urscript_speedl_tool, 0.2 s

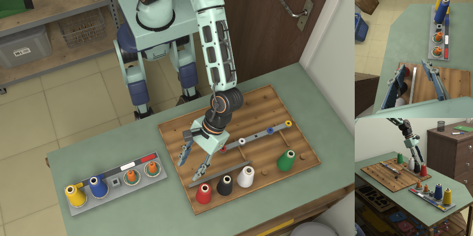R 20 1053 408, -34 89 -31, -68 0 73, 54. Base. Camera 1221, -2 87 48, 100 2 0

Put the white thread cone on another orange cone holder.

speedl(in_tool([-0.168, -0.151, -0.085, 0.00, 0.00, 0.00]), a=5)
rq_move(156)
set_base([0.000, 0.000, 0.00])
